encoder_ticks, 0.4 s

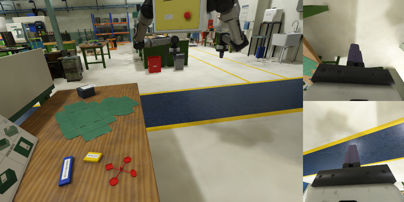R joints 41 19 -37 72 37 -98 1, 596 -210 1030, 0 0 -100, -43 90 0, 0. L joints 36 41 -62 114 50 -93 -93, 404 185 1030, 0 0 -100, 44 -90 0, 0. Torso joints 580. Base. Camera -1073 -340 1332, 80 43 -43, 45 -89 -6
2515,2264,1627,2867,2465,932,2057,0,2454,2517,1337,3346,2615,984,994,0,580,0,0,2048

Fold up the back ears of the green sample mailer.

2516,2263,1627,2866,2465,932,2057,0,2455,2517,1337,3345,2616,984,993,0,580,-2,4,2148
